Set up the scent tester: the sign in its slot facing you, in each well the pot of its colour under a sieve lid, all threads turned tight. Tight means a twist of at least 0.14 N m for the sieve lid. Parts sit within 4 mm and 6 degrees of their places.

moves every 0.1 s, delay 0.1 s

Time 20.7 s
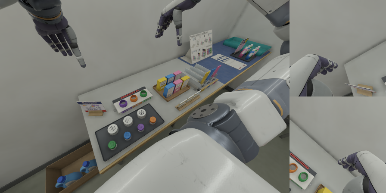C554 R544535356500600500448500585096t515488623i521606624m504606625r487607622l472604602e619522295 L457540340500600500553500415096t515512623i521394624m504394625r487393622l472396602e406515269 E468553

hold
hold
hold
hold
hold
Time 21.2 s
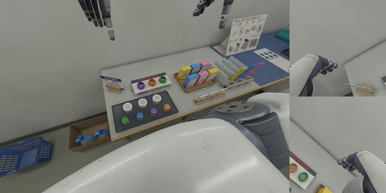C557 R557533351500600500457500590096t515488623i521606624m504606625r487607622l472604602e626521282 L469539345500600500543500410096t515512623i521394624m504394625r487393622l472396602e411514280 E474557

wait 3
Ri501500500r500495501
Rm501500500r500472499l501485506
Ri502500500m502500500r501440477l505454502
Rr502441452l507437478
Rr505466447l506453454
Rr503492468l504481457
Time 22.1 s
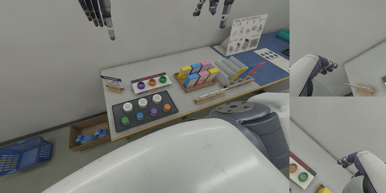C557 R557533351500600500457500590096t515488623i523606624m506606625r490540578l478540583e626521282 L469539345500600500543500410096t515512623i521394624m504394625r487393622l472396602e411514280 E474557

Rr500500492l500499478
Rr500500498l501500496
Rr499501498l501501498 L497500497
L489500491500498500500e489492489
Rl500500498 L478500482500497500500e479484478
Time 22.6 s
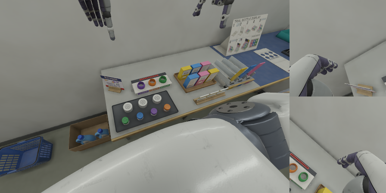C557 R557533351500600500457500590096t515488623i523606624m506606625r490540567l479539561e626521282 L468539343500600500543500410096t515512623i521394624m504394625r487393622l472396602e409513278 E474557

Rr500500499l500500499 L466499472500495500500e469481467
L458499465500494500500e463489464
L452500460500494500500
L450500459499494500500e460500457
L449500459499493500500e462496449
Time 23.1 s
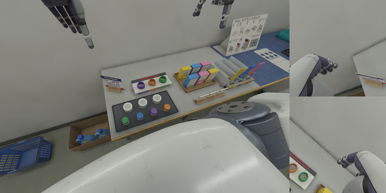C557 R557533351500600500457500590096t515488623i523606624m506606625r490540566l479539560e626521282 L449539328500600501551501414096t515512623i521394624m504394625r487393622l472396602e391508260 E474557

L449499458499492500500e465500448
L450499457500493500500e467508449
L450500458500493500500
L450500459499493500500
L449500459499493500500
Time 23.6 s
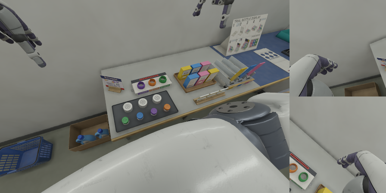C557 R557533351500600500457500590096t515488623i523606624m506606625r490540566l479539560e626521282 L420539305501600501563500422096t515512623i521394624m504394625r487393622l472396602e374513233 E474557

L450500459499493501500
L452500460499493501500
L457500464499494500500e490520453
L463500470500495500500
L472500477500496500500
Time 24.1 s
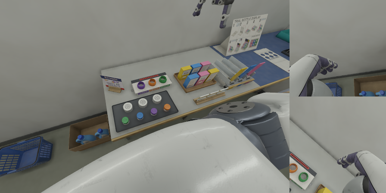C557 R557533351500600500457500590096t515488623i523606624m506606625r490540566l479539560e626521282 L396539286501600500571500430096t515512623i521394624m504394625r487393622l472396602e366524209 E474557

L482500485
L492500494499499501500
hold
hold
hold
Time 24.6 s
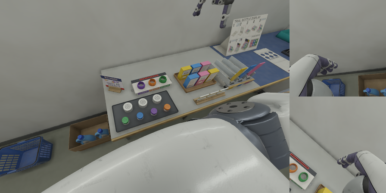C557 R557533351500600500457500590096t515488623i523606624m506606625r490540566l479539560e626521282 L391539282500600500572500431096t515512623i521394624m504394625r487393622l472396602e365527204 E474557

hold
R500500500
R501502502499501502500
R502506505498503504500
R503510508496504505500
